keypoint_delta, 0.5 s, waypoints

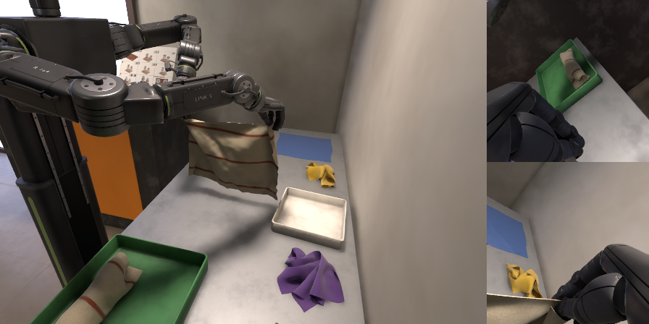R 91 287 762, 23 95 19, 73 -30 61, 0, tips 12 39 104, 19 43 106, 2 40 106, -11 39 102, -23 40 92. L -203 289 857, 0 100 -1, 18 1 98, 0, tips 11 -38 104, 18 -40 105, 3 -41 107, -10 -39 102, -24 -40 92. Base. Camera 1383, 1 48 88, 100 -3 0

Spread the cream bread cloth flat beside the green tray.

R490550511500501500500501501t505529484i496480491m502489494l500501500 L476551503501500504499499495t506473485i498515492m502511493 B500499500
